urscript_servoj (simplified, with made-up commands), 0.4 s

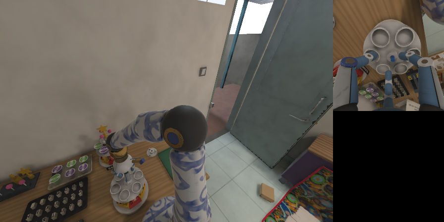R joints 27 12 53 124 -11 49 -90, 379 134 175, 0 2 -100, -54 84 2, 56, tips 0 -37 147, 30 18 146, -30 18 147. Torso joints 525. Base. Camera 17 107 769, 73 -42 -55, -50 -87 0
servoj([0.4709, 0.2047, 0.9295, 2.1713, -0.1902, 0.8482, -1.5704])
rq_move(155)
set_thumb([0.000, -0.037, 0.147])
set_index([0.030, 0.018, 0.146])
set_middle([-0.030, 0.018, 0.147])
set_torso([0.525])
set_base([0.000, 0.000, 0.0000])

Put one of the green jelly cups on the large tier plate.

servoj([0.5136, 0.3592, 0.8039, 1.9626, -0.3074, 0.9463, -1.6303])
rq_move(148)
set_thumb([0.000, -0.039, 0.147])
set_index([0.032, 0.019, 0.146])
set_middle([-0.033, 0.019, 0.147])
set_base([0.000, 0.000, 0.0001])
